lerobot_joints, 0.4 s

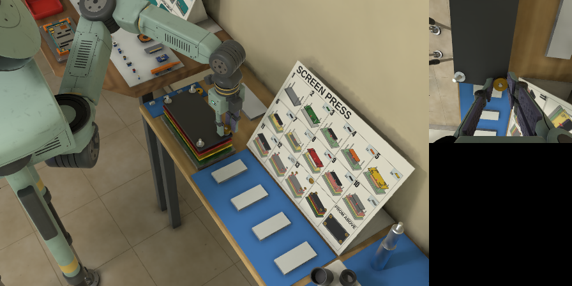R joints -56 113 83 119 66 85 -160, 629 -51 105, 0 0 -100, 99 11 0, 26. Torso joints 530. Camera 154 -799 1099, 32 55 -77, 86 -51 -1
{"j1.pos": -56.4, "j2.pos": 113.3, "j3.pos": 83.0, "j4.pos": 119.2, "j5.pos": 66.4, "j6.pos": 84.7, "j7.pos": -159.7, "grip.pos": 22, "t1.pos": 529.5}

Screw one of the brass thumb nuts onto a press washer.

{"j1.pos": -56.4, "j2.pos": 113.3, "j3.pos": 83.0, "j4.pos": 119.2, "j5.pos": 66.4, "j6.pos": 84.7, "j7.pos": -159.7, "grip.pos": 12, "t1.pos": 529.5}
